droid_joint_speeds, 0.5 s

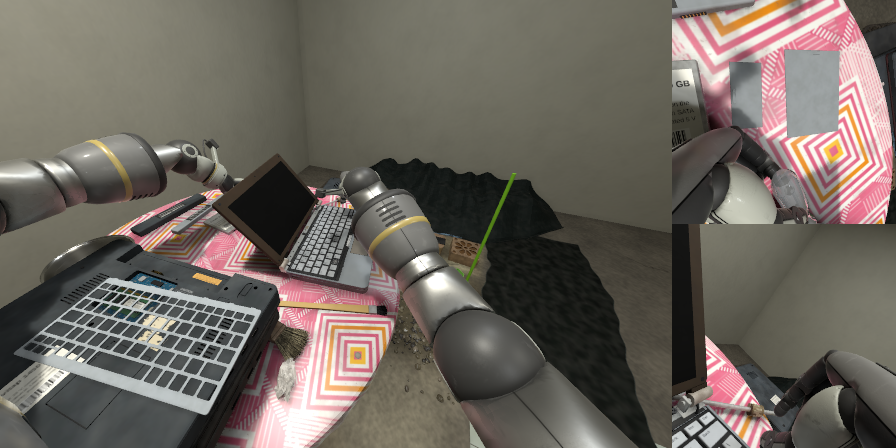R joints 113 -19 -44 47 8 -44 33, 916 237 62, 32 28 -90, 85 34 41, 7, tips 13 25 105, 13 53 106, 6 37 62, -8 34 55, -18 33 50. L joints -48 108 92 72 120 -53 107, 832 442 67, 60 -76 -25, -3 -34 94, 7, tips 13 -25 104, 13 -51 105, 5 -38 52, -9 -36 47, -18 -35 43. Torso joints 6. Camera 412 35 387, 72 32 -61, 40 -91 0

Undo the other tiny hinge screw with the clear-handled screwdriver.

[0.00, 0.00, 0.00, 0.00, 0.00, 0.00, 0.00, 0.91, 0.000, 0.000, 0.000, 0.000, 0.000, 0.000, 0.000, 0.000, 0.000, 0.000, 0.000, 0.000, 0.000, 0.000, 0.000, 0.01, 0.00, 0.00, 0.00, 0.00, -0.01, 0.01, 1.00, 0.000, 0.000, 0.000, 0.000, 0.000, 0.000, 0.000, 0.000, 0.000, 0.000, 0.000, 0.000, 0.000, 0.000, 0.000, 0.000]
